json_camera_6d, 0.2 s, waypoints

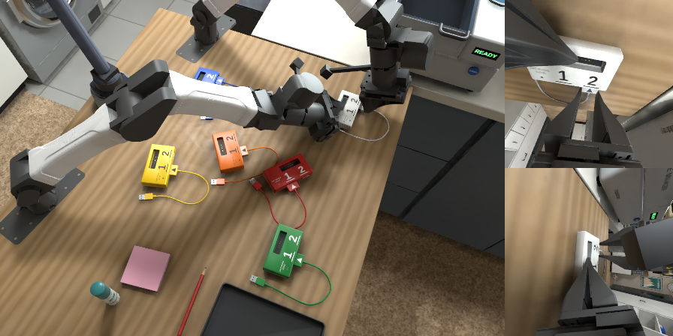R 211 -157 969, 85 2 53, 48 -46 -74, 0. L 286 -155 977, 29 58 76, 43 -79 44, 25. Camera 1680, 2 -48 -88
{"right": {"position": [0.211, -0.157, 0.969], "rotation": [-0.230, -0.885, 0.404, 0.479, -0.465, -0.745], "gripper": 0.000}, "left": {"position": [0.286, -0.155, 0.977], "rotation": [-0.857, -0.196, 0.476, 0.427, -0.787, 0.445], "gripper": 0.025}}

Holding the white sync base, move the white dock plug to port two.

{"right": {"position": [0.212, -0.158, 0.969], "rotation": [-0.231, -0.885, 0.405, 0.485, -0.466, -0.740], "gripper": 0.000}, "left": {"position": [0.286, -0.155, 0.977], "rotation": [-0.858, -0.189, 0.477, 0.424, -0.785, 0.451], "gripper": 0.020}}
